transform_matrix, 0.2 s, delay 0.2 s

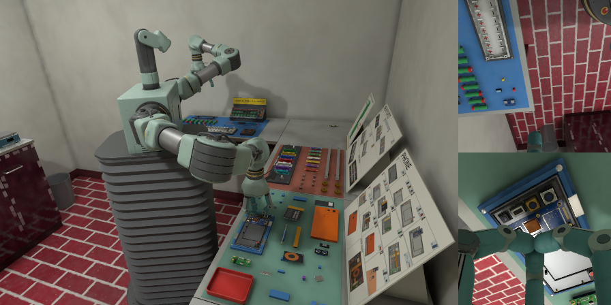R 373 -281 847, 0 0 -100, 14 -99 0, 0, tips 0 -8 133, 7 3 132, -6 4 133. L 164 588 1122, 0 0 -100, 0 -100 0, 142, tips 0 82 147, 71 -41 147, -71 -41 147. Base. Camera 281 -1075 1450, 1 91 -42, 100 -4 -6
right matrix: 0.990 0.138 0.001 0.373 0.138 -0.990 -0.002 -0.281 0.001 0.002 -1.000 0.847; gripper: 0.000; thumb: 0.000 -0.008 0.133; index: 0.007 0.003 0.132; middle: -0.006 0.004 0.133
left matrix: 1.000 0.000 -0.002 0.164 0.000 -1.000 -0.002 0.588 -0.002 0.002 -1.000 1.122; gripper: 0.142; thumb: 0.000 0.082 0.147; index: 0.071 -0.041 0.147; middle: -0.071 -0.041 0.147
base: 0.000 0.000 0.000

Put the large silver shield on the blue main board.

right matrix: 0.989 0.147 -0.001 0.410 0.147 -0.989 -0.002 -0.348 -0.001 0.002 -1.000 0.846; gripper: 0.028; thumb: 0.000 -0.023 0.132; index: 0.019 0.010 0.132; middle: -0.019 0.011 0.133
left matrix: 1.000 0.000 -0.002 0.164 0.000 -1.000 -0.001 0.588 -0.002 0.001 -1.000 1.122
